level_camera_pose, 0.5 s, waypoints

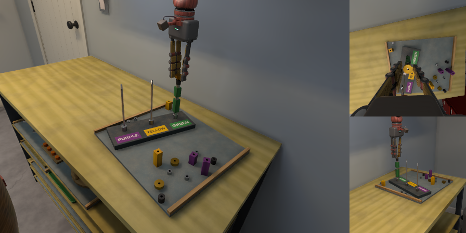R 38 275 706, 1 100 0, 65 0 -76, 33. Base. Camera 496, 4 54 84, 100 -8 0
R510569427501600500565500424033 B500500500

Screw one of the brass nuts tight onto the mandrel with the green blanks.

R510569427500600500596500528033
